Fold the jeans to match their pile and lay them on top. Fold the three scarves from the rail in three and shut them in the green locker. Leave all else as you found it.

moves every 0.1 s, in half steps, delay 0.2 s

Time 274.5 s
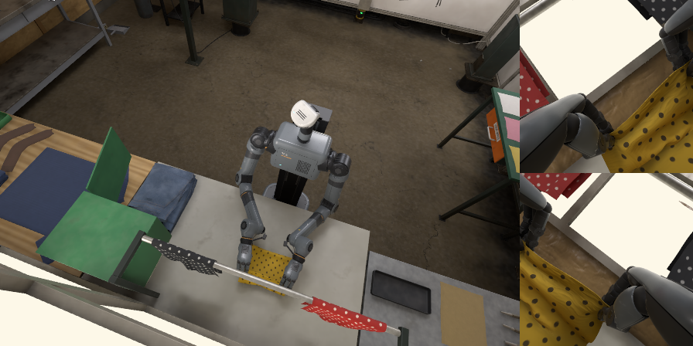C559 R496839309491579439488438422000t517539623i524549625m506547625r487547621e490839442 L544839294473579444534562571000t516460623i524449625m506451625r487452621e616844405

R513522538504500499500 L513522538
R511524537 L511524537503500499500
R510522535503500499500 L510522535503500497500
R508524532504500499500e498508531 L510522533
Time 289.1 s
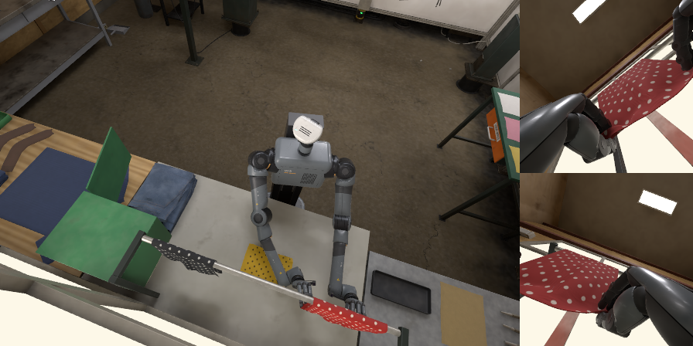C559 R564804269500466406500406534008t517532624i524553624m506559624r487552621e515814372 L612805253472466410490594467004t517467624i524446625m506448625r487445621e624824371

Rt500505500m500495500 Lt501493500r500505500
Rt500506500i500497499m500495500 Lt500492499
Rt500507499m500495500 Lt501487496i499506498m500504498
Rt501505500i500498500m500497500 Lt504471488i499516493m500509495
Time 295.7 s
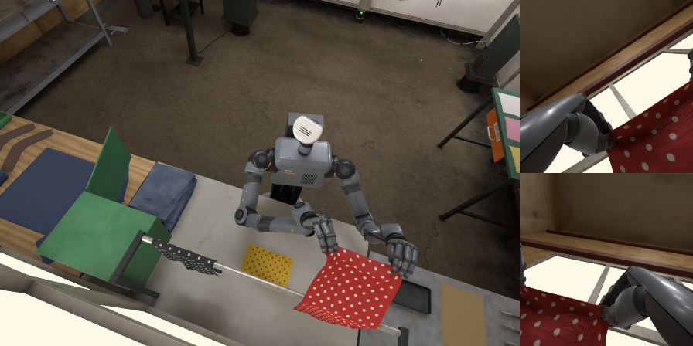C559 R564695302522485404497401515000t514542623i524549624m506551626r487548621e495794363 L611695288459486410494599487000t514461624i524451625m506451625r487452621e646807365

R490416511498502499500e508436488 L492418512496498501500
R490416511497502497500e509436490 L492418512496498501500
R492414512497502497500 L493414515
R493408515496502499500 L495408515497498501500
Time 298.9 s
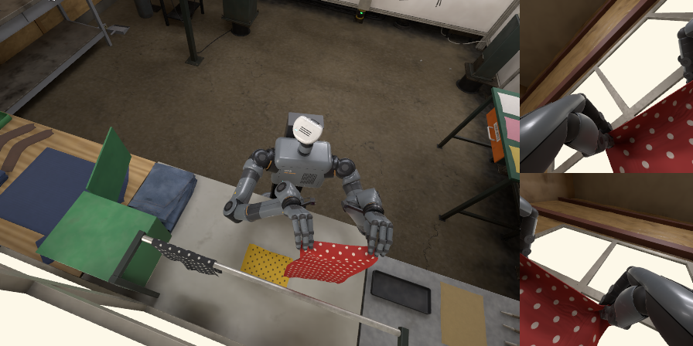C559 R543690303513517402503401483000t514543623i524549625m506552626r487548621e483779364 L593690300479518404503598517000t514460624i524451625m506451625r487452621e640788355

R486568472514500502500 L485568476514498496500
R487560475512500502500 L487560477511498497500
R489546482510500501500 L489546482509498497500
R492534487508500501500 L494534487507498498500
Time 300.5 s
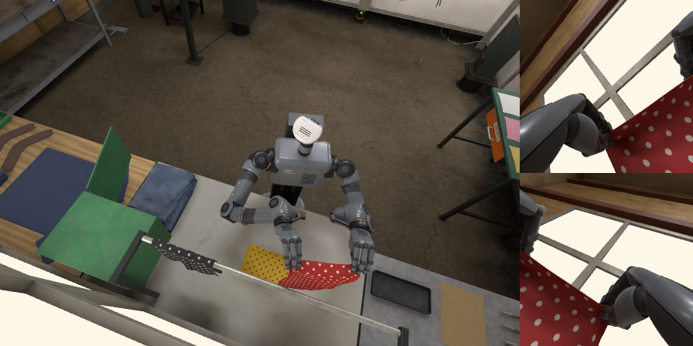C559 R538715293512534407504406466000t514543623i524549625m506552626r487548621e478792368 L588715291484534407506594534000t514460624i524450625m506451625r487452621e639799359

hold
hold
hold
hold
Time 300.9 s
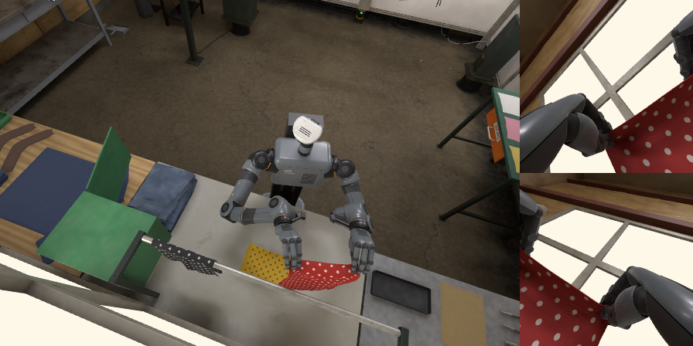C559 R538715293512534407504406466000t514543623i524549625m506552626r487548621e478792368 L588715291484534407506594534000t514460624i524450625m506451625r487452621e639799359

hold
R500500500 L502500501 B499500498
B494500488
B486500470
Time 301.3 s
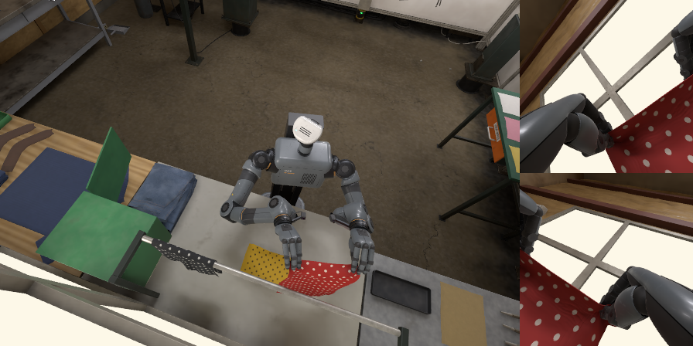C559 R538715293512534407504406466000t514543623i524549625m506552626r487548621e478792368 L588715291484534407506594534000t514460624i524450625m506451625r487452621e639799359

R496496507 L496496507 B477501451
L492494512 B471502438
B469502435
L498498506500502500500 B471502440
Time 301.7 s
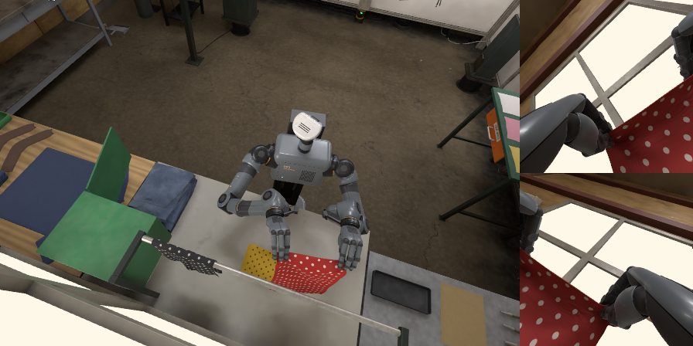C559 R524716302503534406501406466000t514543623i524550625m506552626r487548621e473792380 L574715296475535409509594533000t514460624i524450625m506451626r487452621e633799359

B476501451
B484501468
B493501487
R503502492 L504502493500498500500
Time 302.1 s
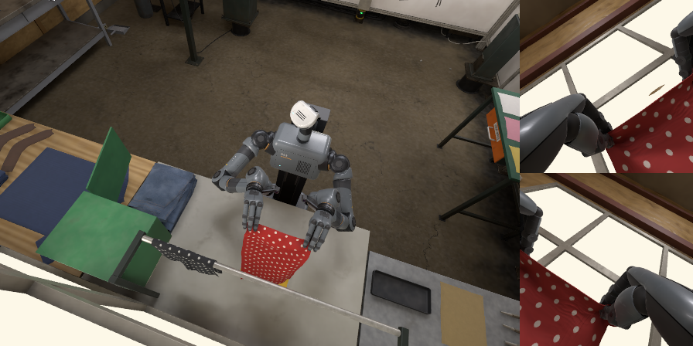C559 R501715325488534407495406467000t514543623i524550625m506552626r487548621e464792411 L549714311460534415515594531000t514460624i524451625m506451626r487452621e618800361

hold
hold
hold
L501498504
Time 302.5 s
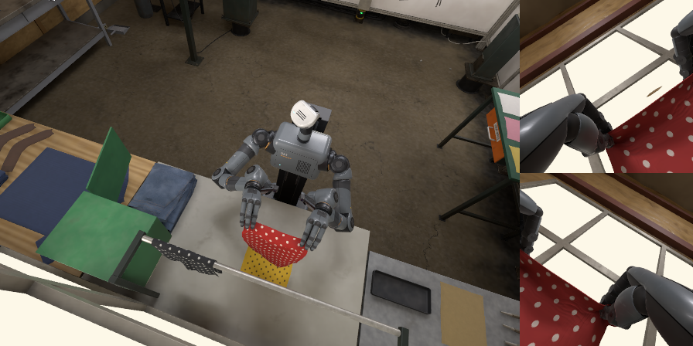C559 R501715325486534407495406466000t514543623i524550625m506552626r487548621e463792415 L548715310460534415515594531000t514460624i524451625m506451626r487452621e616799361

hold
hold
hold
hold
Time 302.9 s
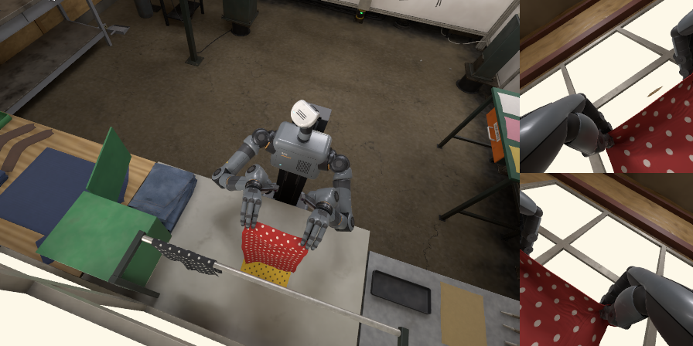C559 R501715326487534407495406467000t514543623i524550625m506552626r487548621e464792414 L548715311460534415515594531000t514460624i524451625m506451626r487452621e616800362

B500500500
hold
hold
hold
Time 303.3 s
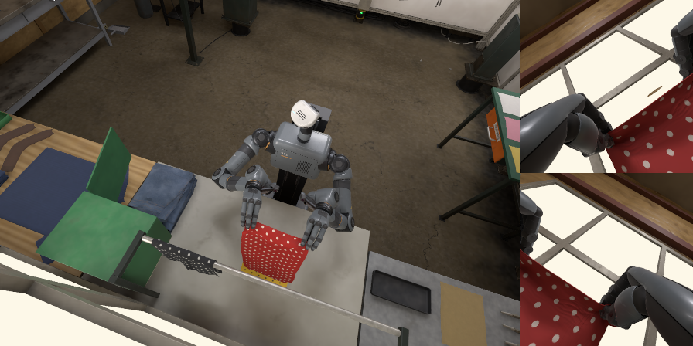C559 R501715326487534407495406467000t514543623i524550625m506552626r487548621e464792414 L548715311460534415515594531000t514460624i524451625m506451626r487452621e616800362

hold
hold
hold
hold
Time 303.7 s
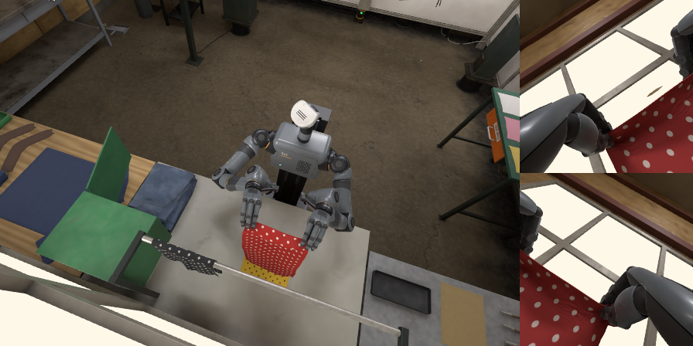C559 R501715326487534407495406466000t514543623i524550625m506552626r487548621e464792414 L548715310460534415515594531000t514460624i524451625m506451626r487452621e616800362

hold
hold
hold
hold
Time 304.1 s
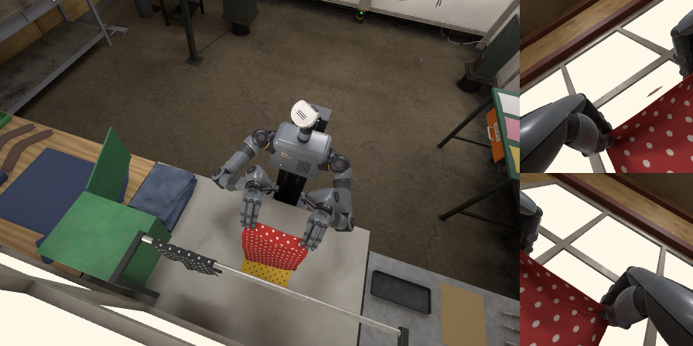C559 R501715326487534407495406466000t514543623i524550625m506552626r487548621e464792414 L548715310460534415515594531000t514460624i524451625m506451626r487452621e616800362

hold
hold
hold
hold
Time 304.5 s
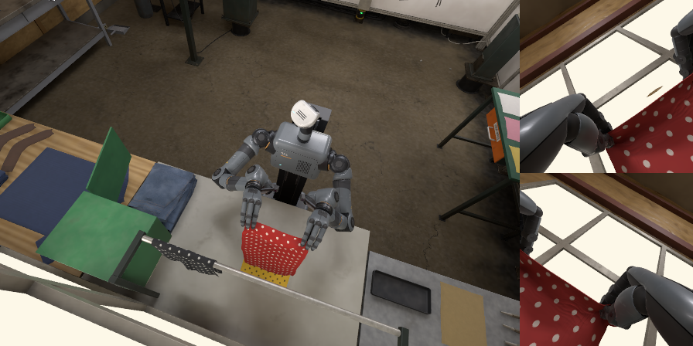C559 R501715326487534407495406467000t514543623i524550625m506552626r487548621e464792414 L548715310460534415515594531000t514460624i524451625m506451626r487452621e616800362

hold
hold
hold
hold
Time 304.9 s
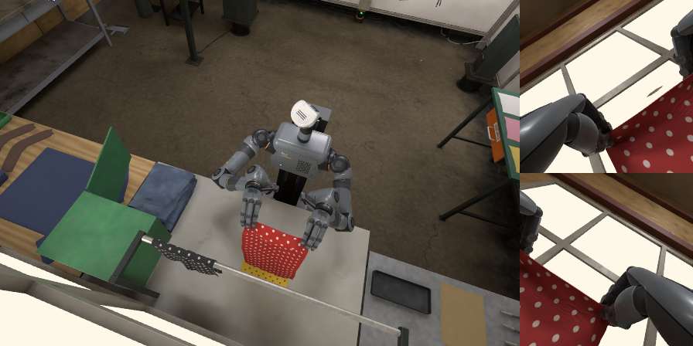C559 R501715326487534407495406466000t514543623i524550625m506552626r487548621e464792414 L548715310460534415515594531000t514460624i524451625m506451626r487452621e616800362

hold
hold
hold
hold
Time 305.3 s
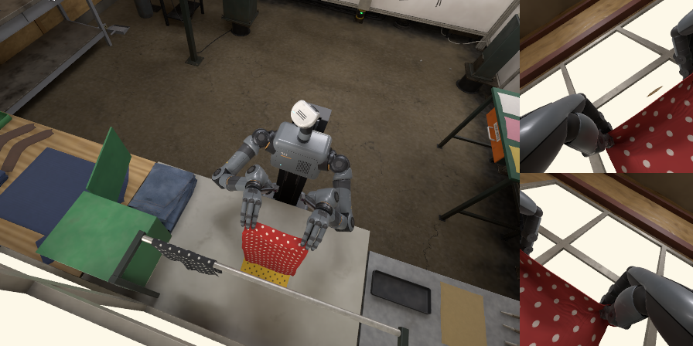C559 R501715326487534407495406466000t514543623i524550625m506552626r487548621e464792414 L548715310460534415515594531000t514460624i524451625m506451626r487452621e616800362

hold
hold
hold
hold
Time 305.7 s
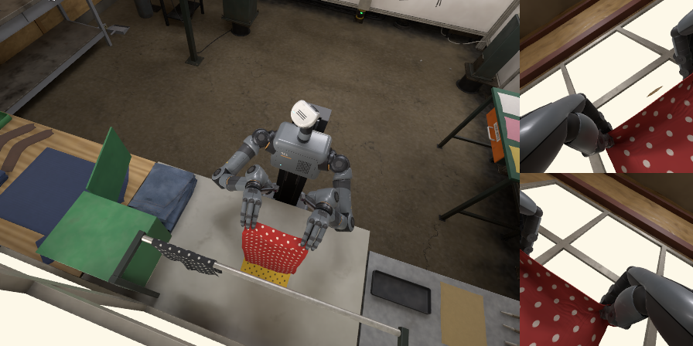C559 R501715326487534407495406466000t514543623i524550625m506552626r487548621e464792414 L548715310460534415515594531000t514460624i524451625m506451626r487452621e616800362

hold
hold
hold
hold
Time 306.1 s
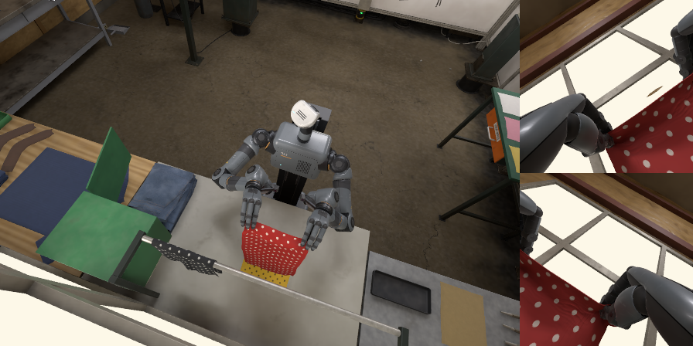C559 R501715326487534407495406467000t514543623i524550625m506552626r487548621e464792414 L548715310460534415515594531000t514460624i524451625m506451626r487452621e616800362

R499504496 L497506495
R497512489503500499500 L496512488503500499500
R494520479506500500500 L494518481505500497500
R492524474506500500500 L492522479505500497500
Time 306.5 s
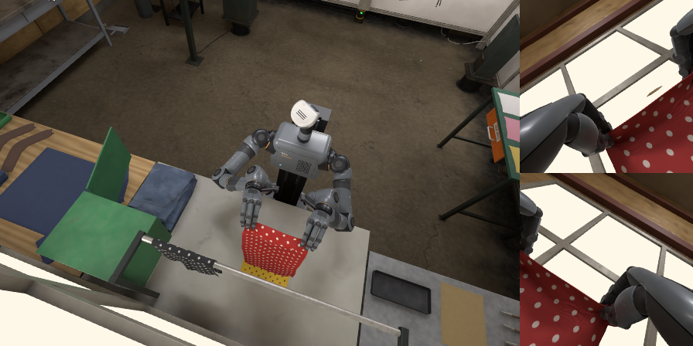C559 R501715325486534407495406467000t514543623i524550625m506552626r487548621e464792414 L548715310460534415515594531000t514460624i524451625m506451626r487452621e616800362

R492524474507500498500 L491524476505502497500
R492524474507500498500 L492524474507502498500
R494524475506500500500 L492526474507500498500
R494524475506500500500 L491526476505500497500
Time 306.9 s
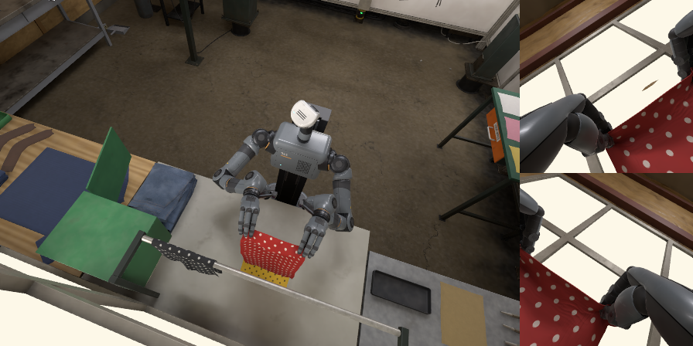C559 R499721319487539409494408461000t514543623i524550625m506552626r487548621e464793414 L546721305460539417517592535000t514460624i524451625m506451626r487452621e616801362

R494524475507500498500 L491524476505500497500
R494524475507502498500 L491524476505500497500
R495522477504500499500 L492522479505500497500
R496518480504500499500 L493518483505502497500
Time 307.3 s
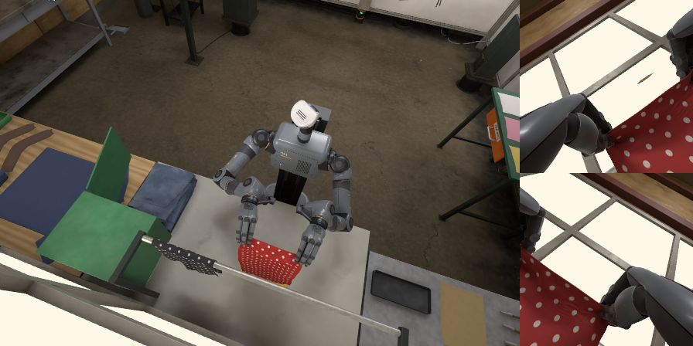C559 R497727314487544411493410457000t514543623i524550625m506552626r487548621e465794414 L544727299461543419519590539000t514460624i524451625m506451626r487452621e616802363

R496512486 L496514488
R496508492502500501500 L496510492503500499500
R499514497504500499500 L498514499505500497500
R501522504507500498500 L501522504505500497500
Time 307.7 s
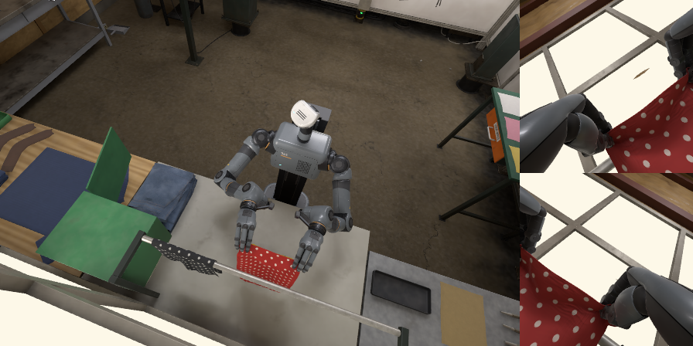C559 R496731310487546412493411454000t514543623i524550625m506552626r487548621e466794413 L543731295461546420520589542000t514459624i524451625m506451626r487452621e615803363

R504530512509500499500 L504530512508500496500
R507536517511500499500e489508513 L506536519510500495500
R508534526513500498500 L508534526512500496500
R510528535513500498500 L510530533513500494500
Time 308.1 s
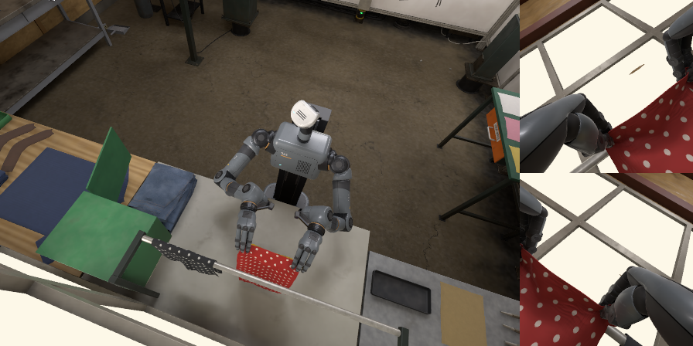C559 R497736311488551415492414449000t514544623i524550625m506552626r487548621e466796414 L543736297463551423523586546000t514459623i524451625m506451626r487452621e616805364

R511528537513500498500 L513526538511500493500
R511526537513502500500 L512526540510500495500
R512526540513502500500 L512526540512500496500
R512528542511500497500 L512526540513500494500
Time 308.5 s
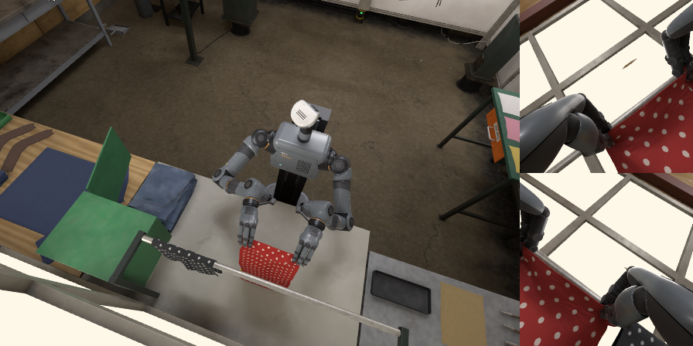C559 R499744318488559420491419441000t514544623i524550625m506552626r487548621e463798418 L545744304465559427526581553000t514459623i524451625m506451626r487452621e619808366

R512528542511500497500 L513528542513500494500e513508504
R513528544513500498500 L513528544510500495500e513508506
R515526545513500498500 L513526544510500495500e510510508
R515526545513500498500 L515526545512500496500
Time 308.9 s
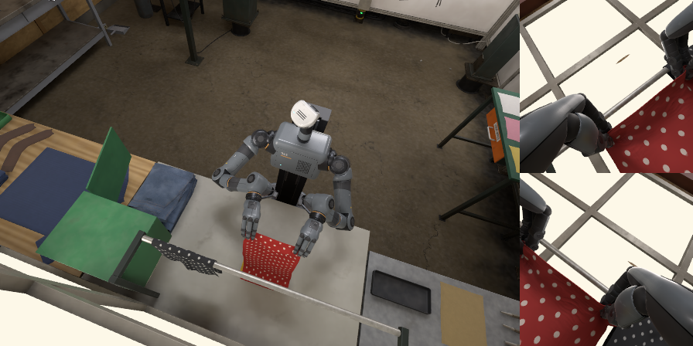C559 R502750328489566426490425435000t514544623i524550625m506552626r487548621e462801420 L548750314467566433529575560000t514459623i524451625m506451626r487452621e621811367

R513528544513500498500 L515528545513500494500
R513528542511500497500 L513528542511500493500
R512528540511500499500e494506511 L512528542510500495500
R512528540513500500500e492504510 L512528540512500496500
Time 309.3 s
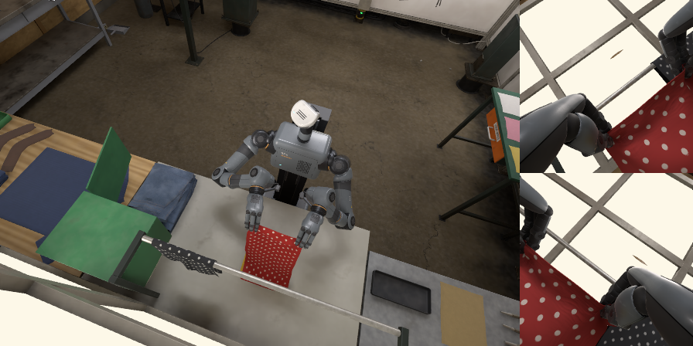C559 R505757338490573432489431428000t514544622i524550625m506553626r487548621e461804423 L551757324470573438532569565000t514459623i524451625m506450626r487452621e623814369

R511530537513500498500 L511530537513500494500
R510532533513500498500 L510530533511500493500
R510532528513500498500 L510532528510500495500
R509532524511500497500 L508534526512500496500
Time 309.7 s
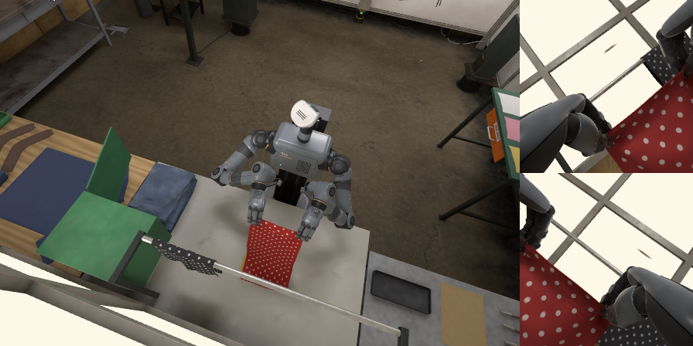C559 R508764347491579439488438422000t514544622i524550625m506553626r487548621e460806426 L554763332473579444534562571000t513459623i524451625m506450626r487452621e624816371

R506534519511500497500 L506534521513500494500
R505536516513500500500 L503536516511500493500e491518514
R503538509511500499500 L501538509510500495500e484530522
R501540503509500499500 L501540503508500496500e486534529
